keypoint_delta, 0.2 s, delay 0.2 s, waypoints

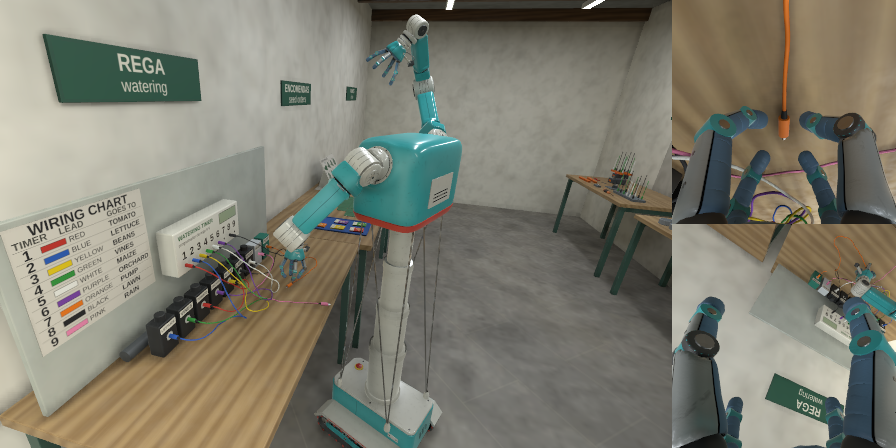R 182 -98 1557, -62 77 14, -40 -15 -90, 126, tips 0 -73 123, 72 0 123, 0 72 123, -72 0 123. L -154 731 1243, -11 97 -20, 96 16 24, 43, tips 0 28 123, 29 0 123, 0 -28 123, -29 0 123. Base. Camera 777, 2 36 93, 100 -5 0

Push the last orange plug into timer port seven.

R500500500 L499528498486498496512502504t500492500i493500500m500507500r506500500 B500500500
